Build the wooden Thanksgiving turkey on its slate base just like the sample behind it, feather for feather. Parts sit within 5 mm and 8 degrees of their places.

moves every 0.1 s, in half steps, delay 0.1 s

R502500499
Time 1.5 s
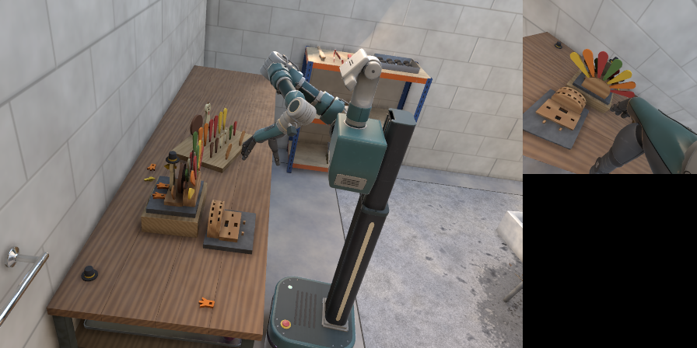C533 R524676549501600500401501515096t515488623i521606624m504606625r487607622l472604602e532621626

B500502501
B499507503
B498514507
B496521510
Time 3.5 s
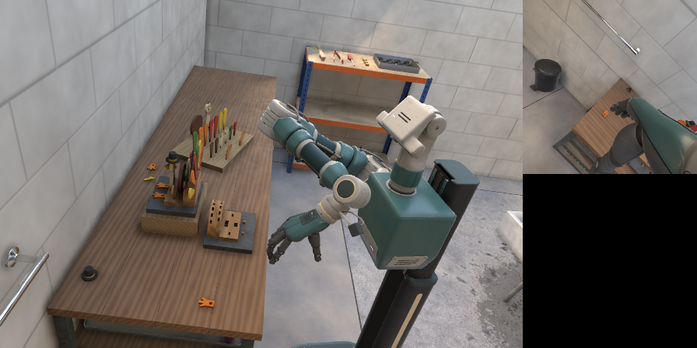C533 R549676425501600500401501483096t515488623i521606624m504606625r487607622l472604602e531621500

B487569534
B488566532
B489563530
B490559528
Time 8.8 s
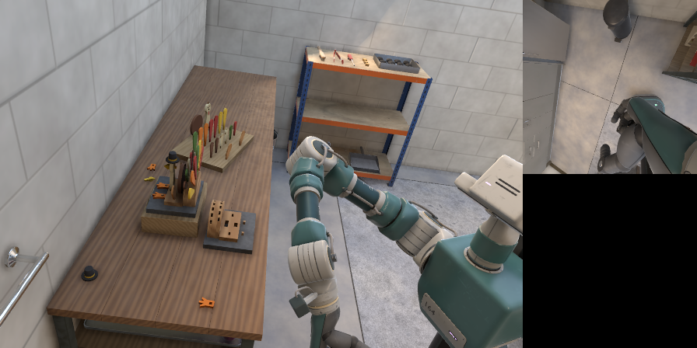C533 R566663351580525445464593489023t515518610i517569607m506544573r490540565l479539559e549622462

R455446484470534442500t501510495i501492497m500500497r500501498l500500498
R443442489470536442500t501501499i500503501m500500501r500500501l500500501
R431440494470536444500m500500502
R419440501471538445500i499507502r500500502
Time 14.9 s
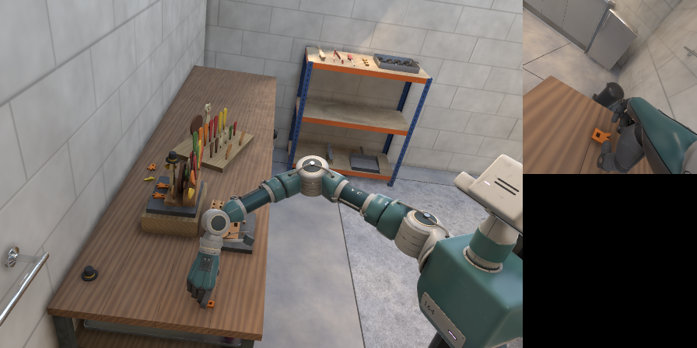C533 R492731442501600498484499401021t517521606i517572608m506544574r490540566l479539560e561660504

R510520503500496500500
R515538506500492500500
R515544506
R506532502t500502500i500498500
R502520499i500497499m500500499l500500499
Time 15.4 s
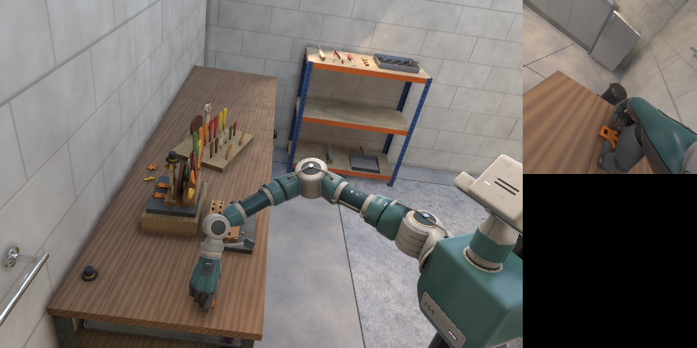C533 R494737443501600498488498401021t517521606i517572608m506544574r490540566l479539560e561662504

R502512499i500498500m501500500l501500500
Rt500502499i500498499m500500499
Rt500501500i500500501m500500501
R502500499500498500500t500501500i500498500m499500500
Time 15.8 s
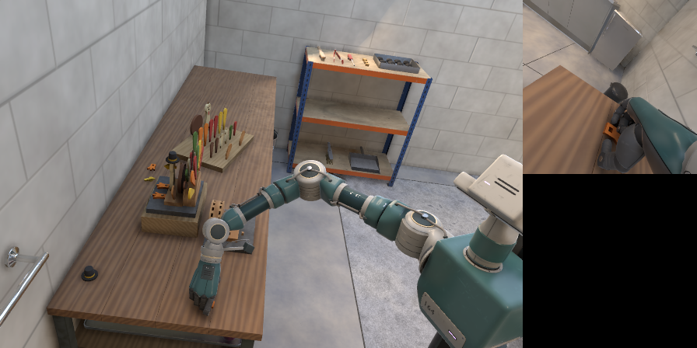C533 R494740443501600498487498401017t517524606i517569607m506544574r490540566l479539560e561663504

Rt500504499i501495499m500500498r500500498l500500498
Rt500507498i501492498m500500497r500500497
R504500499t500507498i501493498m500500497l500500497
Rt501506499i501495499m500500497r500500497l501500497
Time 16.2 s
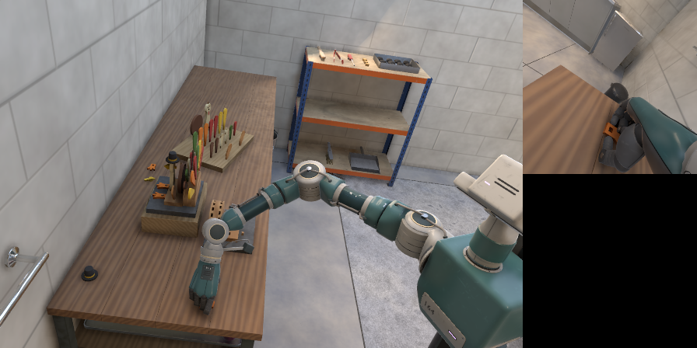C533 R494740443501600498488498401009t517529605i518563606m506543572r490540564l479539558e561664503

Rt501505499i501496499m500500497r500500497
Ri501495499m500500497r500500497l501500498
Rt501505498i501494498m500500497r500500497l500500498
Rt501506498i501493498m500500497l500500498
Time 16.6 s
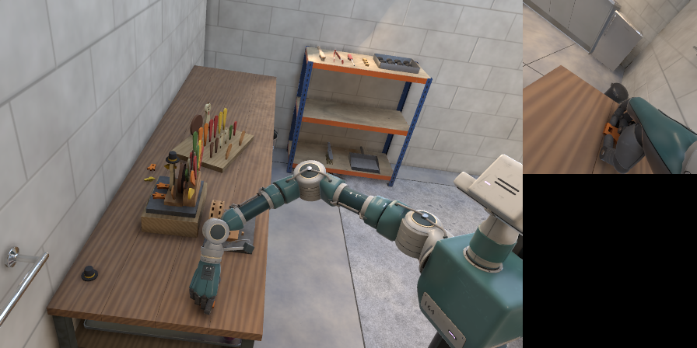C533 R494740443501600498488498401007t518531605i518563607m506544567r491540560l479539554e561664504

Rt500506498m500500497r500501497l500500498
Ri501492497m500500497l500501498
Rm500501498
R504488501500504500500t501510496i502489495r499501499
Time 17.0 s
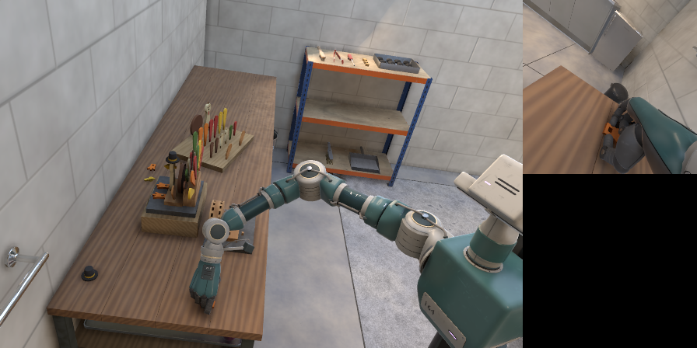C533 R494740443501600498488498401007t518531606i518563607m506544564r491541557l479540552e561664504

R503466503500508500500t501513494i502486493l500501499e508482510
R509444519498526499500t501514493r499501499
R519434545496550499500t501515493i503485492m500501499r500501499
R529440568495572497500r500501499l500501500
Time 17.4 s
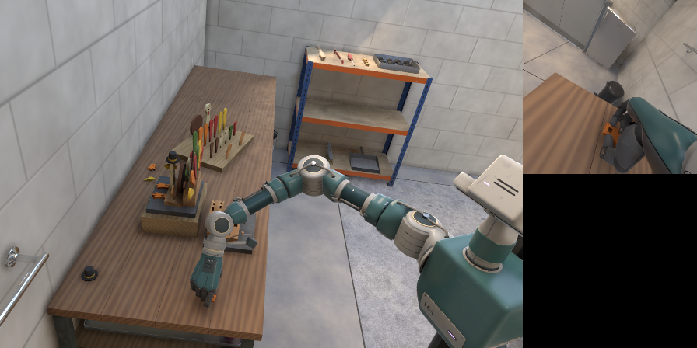C533 R495733446502600497477498403007t518531606i518562607m506545563r490542557l478541551e563660506

R532454573494580498500
R530466566492582498500
R528476559492582500500
R526480557492584500500
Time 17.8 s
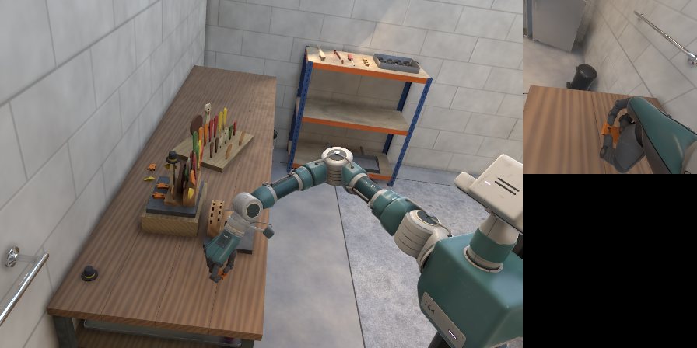C533 R501725460501600492429495429007t518532606i523561608m506545562r490542556l478542551e583659521

R526482557494584500500
R526484557493584502500t502515492i498485491r500501500
R525486554495584505500
R523488554495584505500e541512509
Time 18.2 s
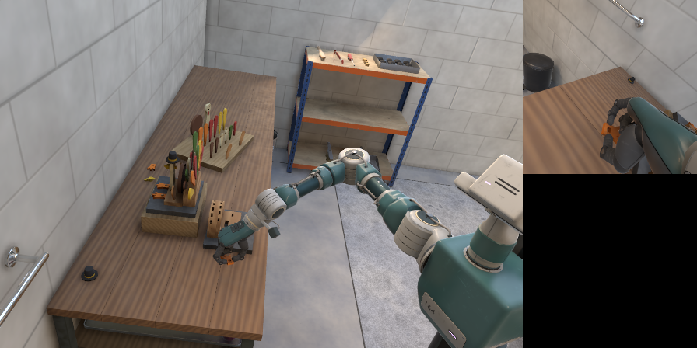C533 R505722472494599489402492480007t518532607i525561608m506545562r490543556l478542551e598661528

R523490554497584505500e529510508
R523490554497586505500t504516491e512510501
R525494554497586505500
R522494556498584506500i494485490
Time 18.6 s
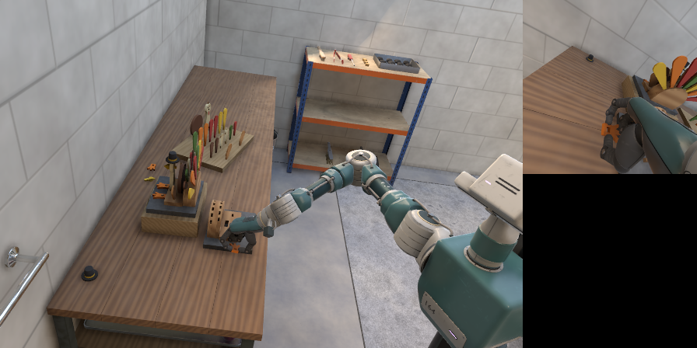C533 R509720483485598491408489537006t517532607i527561608m506545562r490543556l478542551e604663530

R524496558500584506500
R524498558500584506500
R525500563501586504500
R525506569503586503500t505516491i496484490
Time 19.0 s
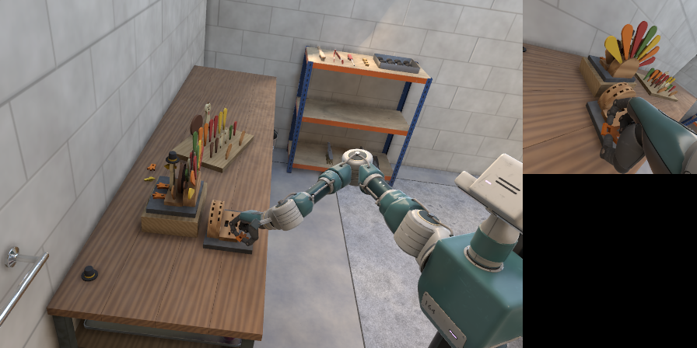C533 R513719495477597501444486582006t518532607i525561608m506545562r490543556l478542551e601662529

R525510575505584503500
R522522572505576503500
R516536562504564501500
R508544546502544501500i500485491
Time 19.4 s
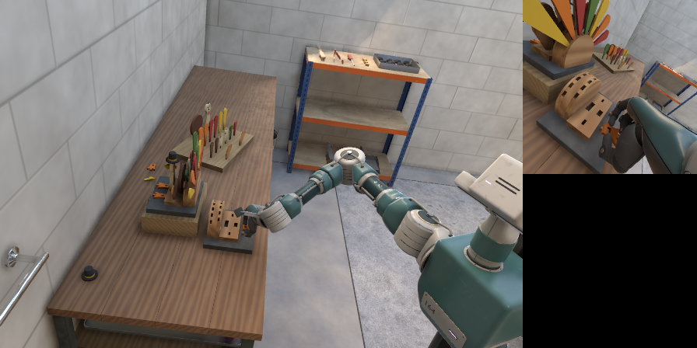C533 R518722510479597515495484599007t519532607i521562608m506545562r490543556l478542551e594661527

R502538523
R500524508
R502510501i503486492
hold
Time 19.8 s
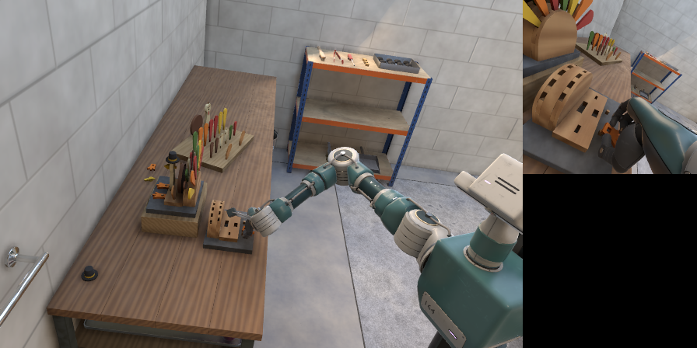C533 R518729515481596518508483598007t521531607i518562608m506545562r490543556l478542551e590660525

hold
R502498499500502500500
hold
hold
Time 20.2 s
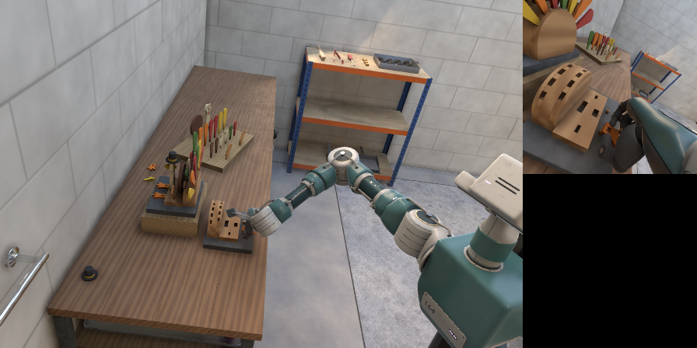C533 R518729515481596518509483598007t521531607i518562608m506545562r490543556l478542551e589660525

hold
R498508501501488498500
R495516505499480496500
R498518506499484496500
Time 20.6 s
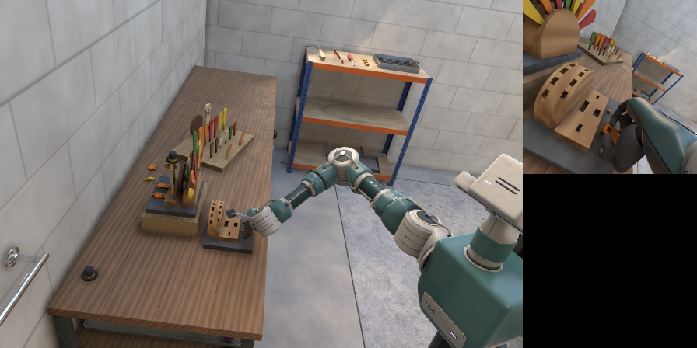C533 R517730515481597518504483598007t521531607i518562608m506545562r490543556l478542551e589660525

R501512502t501516492
R499506502
R497500503
R497500505
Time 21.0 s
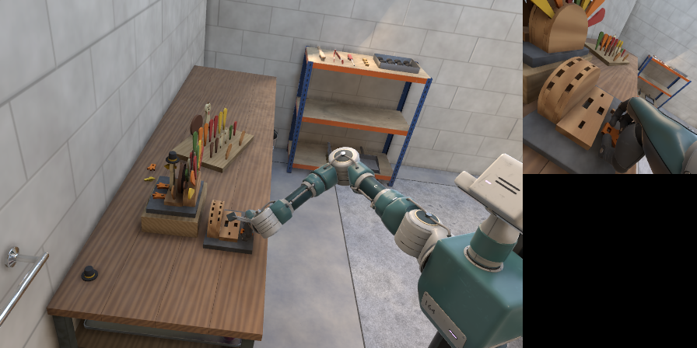C533 R516733516482597516499483599007t520531607i518562608m506545562r490543556l478542551e590660525

R497502505498500499500
R499500504491500494500
R499500504483500485500
R499500504480500482500
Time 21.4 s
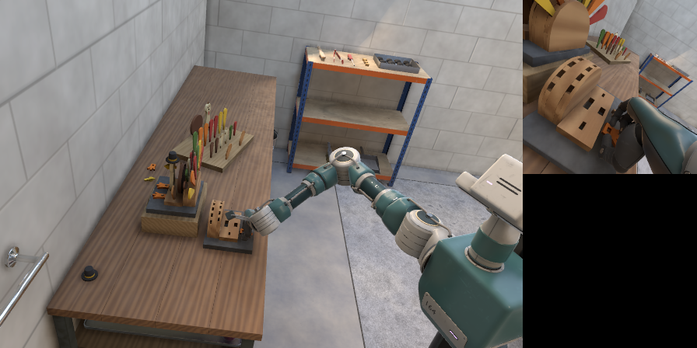C533 R516733516485598512499487599007t520531607i518562608m506545562r490543556l478542551e590660525

R499500502480500482500
R500502500481500485500
R502502501485500486500
Rt500516491i502485492
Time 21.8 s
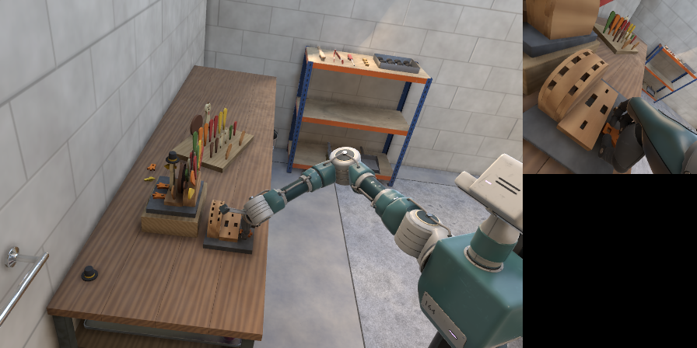C533 R516733516497600499498501600007t520531607i518562608m506545562r490543556l478542551e591660525

hold
hold
hold
R502498499
hold
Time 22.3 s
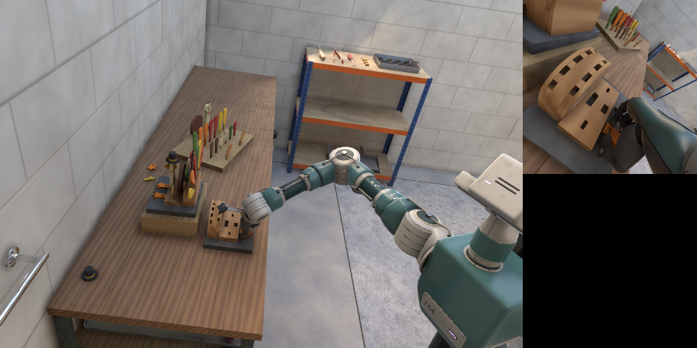C533 R516733516499600497498503600007t520531607i518562608m506545562r490543556l478542551e590660525

hold
R502502499
R502508499
R502510499
R502508499t499512494i502489494
Rt500504498i501496498
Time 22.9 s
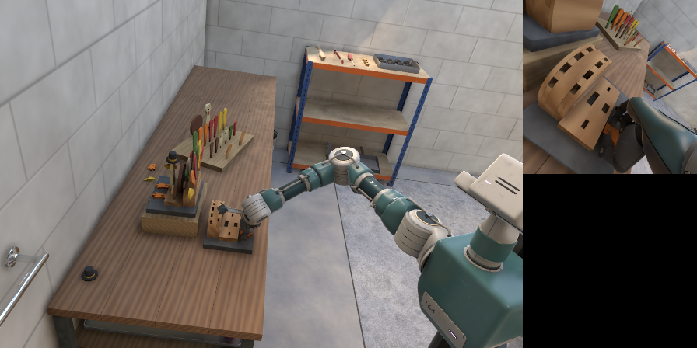C533 R516735516499600497498503600007t520531607i518562608m506545562r490543556l478542551e590660525

Rt500499500i500501500
Rt500498500
Rt500497501i499502500
Rt500497501i499502500
Rt499495501i499506500m500499502r500499501l500499501
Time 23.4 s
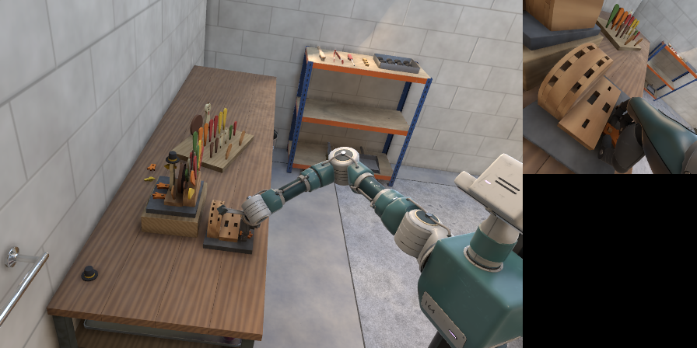C533 R516735516499600497498503600010t520529607i518563608m506545562r490543556l478542551e590660525

Ri499507500m500499505r500500503l500500503
Rt498497500i499507500m500500506r500499504l500499504
Rt498498499m500500506r500499503l501497504
Rt498500499m500500506r500497504l501497504
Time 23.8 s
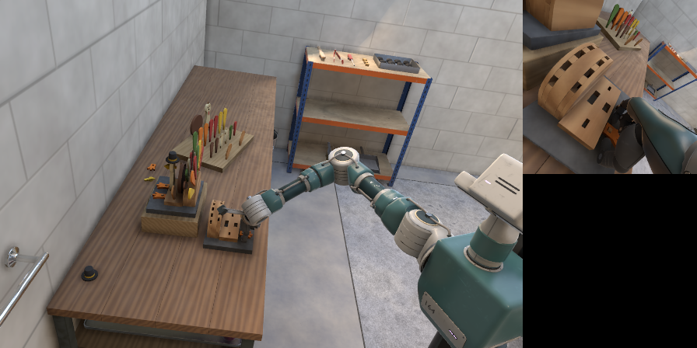C533 R516735516499600497498503600018t518525608i517570608m506544567r490543559l478541554e590660525

Ri500501500m500499505r500498504l501499503
Rr500498503l500501503
Rr500500502l500500502
Ri500499500m500500501r500500502
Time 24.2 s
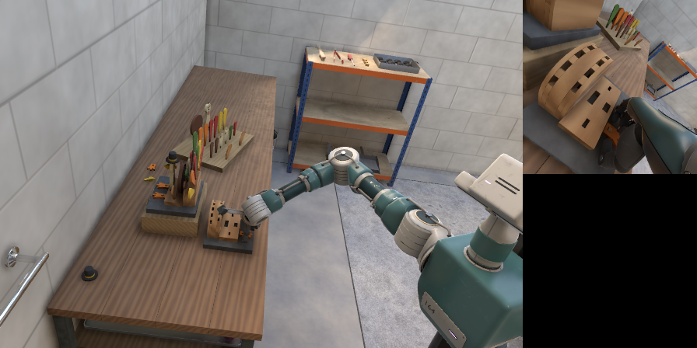C533 R516735516499600497498503600018t517524607i517571607m506544573r490540564l479539558e590660525

hold
R502486499i500498500
R502464499
R502434499
R504408501
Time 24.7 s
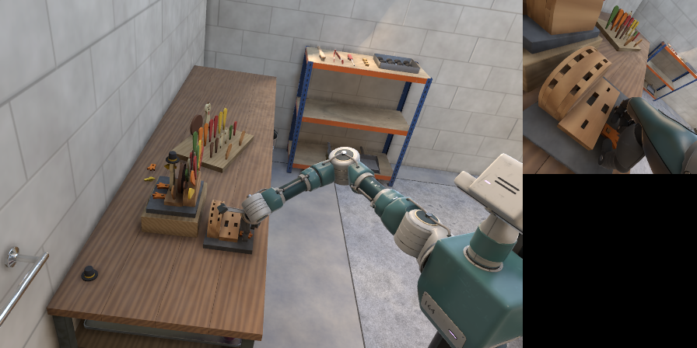C533 R516733516499600497498503600017t516524607i517570607m506544574r490540566l478539559e590660525

R502390501
R502382501
R502390499
R502404499
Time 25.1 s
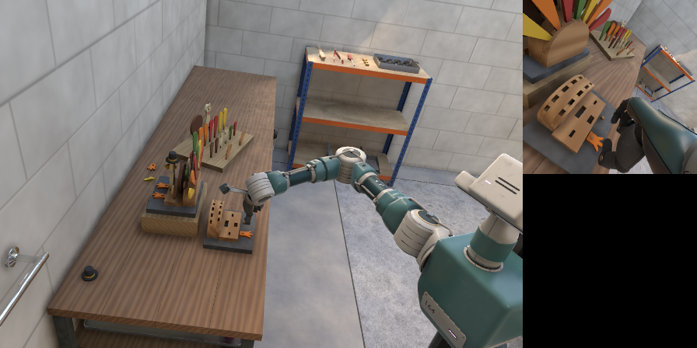C533 R516712516499600497497503600017t516524607i517570607m506544574r490540566l478539559e594660526

R502426499
R502448499
R502470499502500501500
R502486499
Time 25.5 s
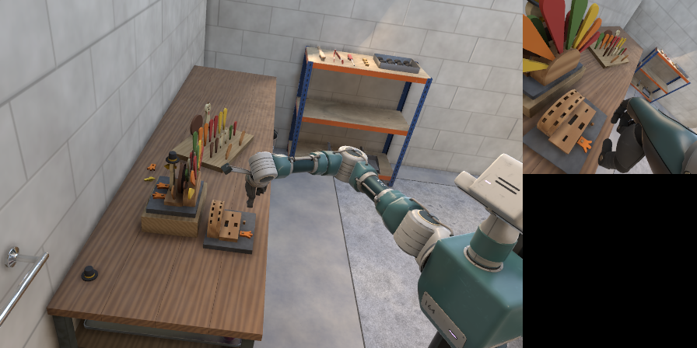C533 R517697516499600497497503600017t516524607i517570607m506544574r490540566l478539559e593659526

hold
R502498499
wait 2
B500498500
B499495500
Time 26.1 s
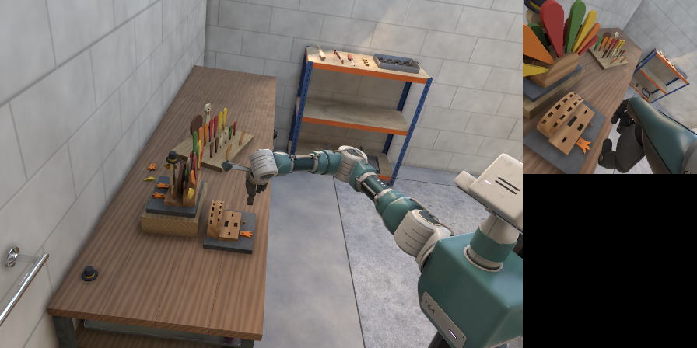C533 R517695516499600497497503600017t516524607i517570607m506544574r490540566l478539559e593659526

B498491500
B498487500
B497483499
B496479499
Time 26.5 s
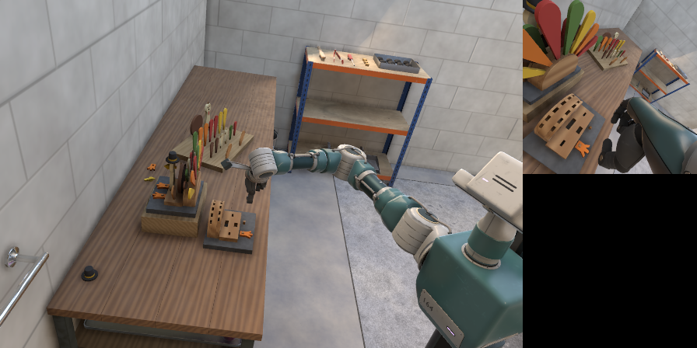C533 R516695519499600497497503600017t516524607i517570607m506544574r490540566l478539559e592659529

B496476500
B495473500
B495470500
B494467500
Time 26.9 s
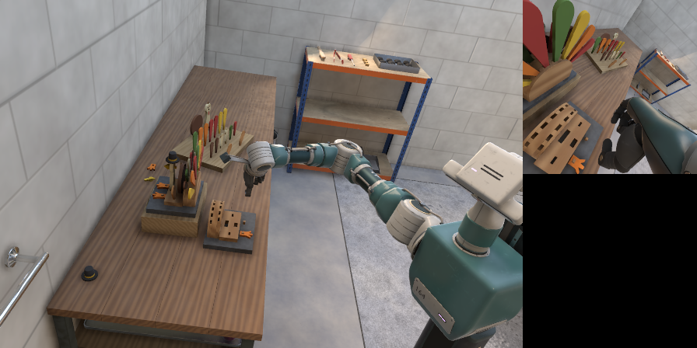C533 R514695530499600497497503600017t516524607i517570607m506544574r490540566l478539559e590659541

B494464500
B493461500
B492458499
B492455499
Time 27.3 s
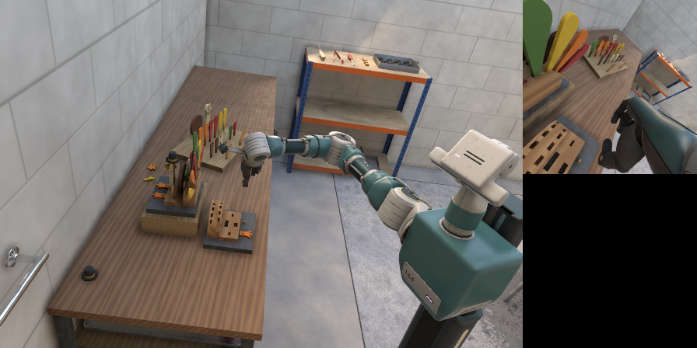C533 R512695543499600497497503600017t516524607i517570607m506544574r490540566l478539559e588659552

B492453499
B492451500
B491450500
B491448500
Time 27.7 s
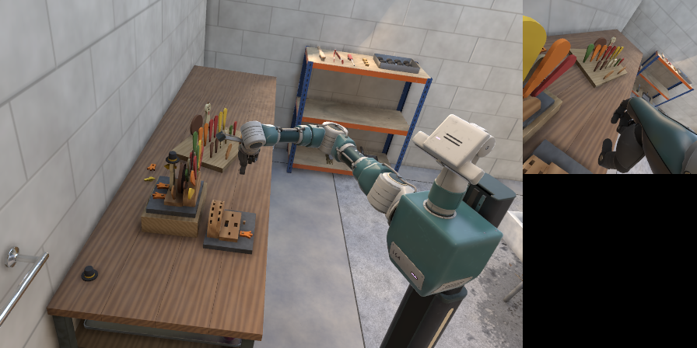C533 R508695562499600497498503600017t516524607i517570607m506544574r490540566l478539559e585659571

B490447499
B490446499
B490445499
B491445500
